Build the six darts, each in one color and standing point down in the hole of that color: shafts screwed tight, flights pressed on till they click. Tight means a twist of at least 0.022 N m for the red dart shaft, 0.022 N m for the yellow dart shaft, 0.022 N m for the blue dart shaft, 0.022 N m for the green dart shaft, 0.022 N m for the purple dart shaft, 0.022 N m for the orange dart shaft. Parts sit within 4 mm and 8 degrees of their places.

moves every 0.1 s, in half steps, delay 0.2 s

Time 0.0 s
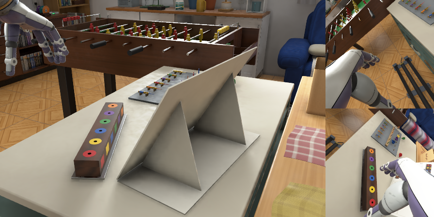C524 R429545415500600500545500589096t515488623i521606624m504606625r487607622l472604602e400493313 L375545506500600500455500411096t515512623i521394624m504394625r487393622l472396602e280500490

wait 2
L498502500495496497500
L496506501491492494500
L494512501483486489500
L492516500476482484500
L490518500469474480500
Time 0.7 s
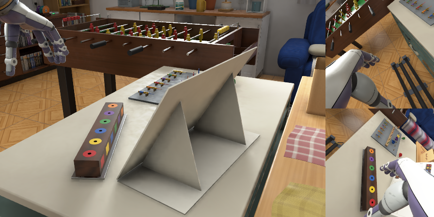C524 R429545415500600500545500589096t515488623i521606624m504606625r487607622l472604602e400493313 L375546506503600496458497409096t515512623i521394624m504394625r487393622l472396602e279501491

L486518503463468477500e471542526
L482520504456462474500e461548529
L477520509450456474500e457556529
L472520514445448473500e446556527
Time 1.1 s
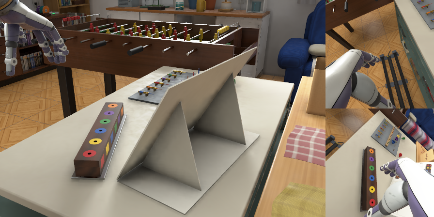C524 R429545415500600500545500589096t515488623i521606624m504606625r487607622l472604602e400493313 L373549506521595475475481405096t515512623i521394624m504394625r487393622l472396602e274507495

L467518517441442473500e444564526
L460518523437438474500e437568523
L451518531432434475500e428570519
L442518536430430478500e423566514
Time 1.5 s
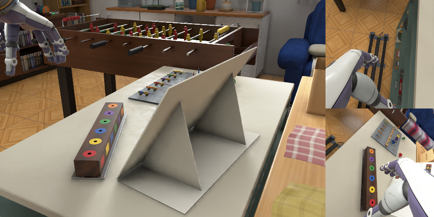C524 R429545415500600500545500589096t515488623i521606624m504606625r487607622l472604602e400493312 L368552508552573455503446416096t515512623i521394624m504394625r487393622l472396602e264518500

L433518542427426482500e422572506
L424518546425424485500e414568499
L414522548424424487500e411566492
L404524549423422492500e407562485
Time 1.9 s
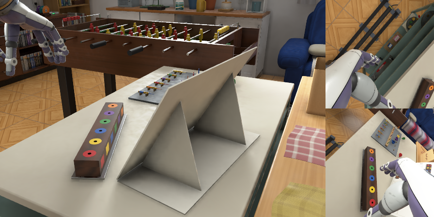C524 R429545415500600500545500589096t515488623i521606624m504606625r487607622l472604602e399493312 L357555516584540462525411462096t515512623i521394624m504394625r487393622l472396602e248533503

L397524546423424495500e408552478
L392524543424424497500e406550470
L389522537426428497500e409542466
L388522529426432499500e410532461
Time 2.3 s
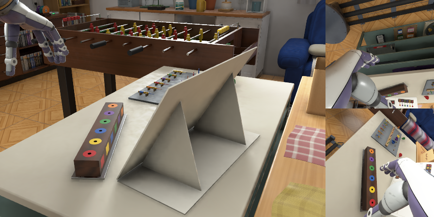C524 R429545415500600500545500589096t515488623i521606624m504606625r487607622l472604602e399493312 L337559527597523498522407529096t515512623i521394624m504394625r487393622l472396602e229546500

L386520524429434502500e414522459
L391514514433438504500e420514457
L393510508436442505500e424504457
L402506502442448504500e432500457
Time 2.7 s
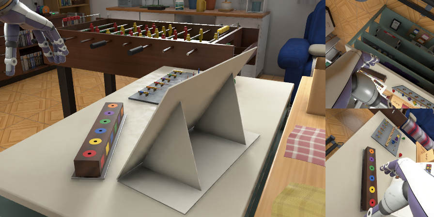C524 R429545415500600500545500589096t515488623i521606624m504606625r487607622l472604602e400493312 L314563534590531532495435576096t515512623i521394624m504394625r487393622l472396602e211553493

L412502498446452505500e440496459
L421500494450456504500e445492460
L431496490456460505500e452486465
L440494488460466506500e459484470
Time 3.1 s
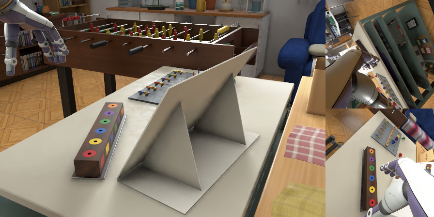C524 R429545415500600500545500589096t515488623i521606624m504606625r487607622l472604602e400493312 L293565535573550546465470589096t515512623i521394624m504394625r487393622l472396602e196553483

L450492488466472505500e466486472
L461494490472476504500e473486477
L469494490478480503500e478488480
L478494492482486502500
